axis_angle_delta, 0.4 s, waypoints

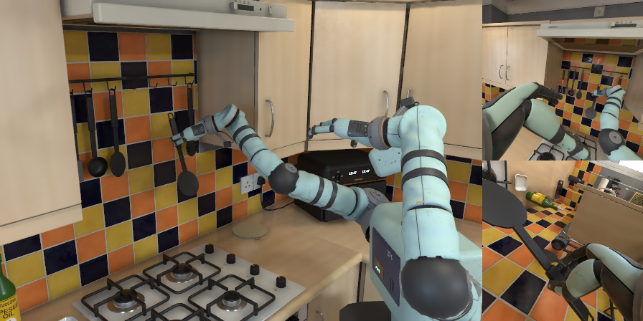R 661 -420 1404, 65 -63 -43, 70 72 1, 16, tips 16 26 104, 20 54 105, 4 53 104. L 266 68 1518, 15 -86 -49, -96 0 -28, 81, tips 13 10 103, 18 -89 104, 3 -89 105. Camera 505 944 1707, -4 -96 -26, -100 4 0

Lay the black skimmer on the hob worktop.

right position: -0.2 0.0 -3.4; rotation: -0.32 -0.84 -0.43 0.1; gripper: 0.1; thumb: 0.5 3.0 -1.5; index: -0.3 -2.5 -1.2; middle: 0.0 -0.7 -0.3
left position: -0.2 -0.1 -3.4; rotation: 0.03 -0.95 -0.32 0.3
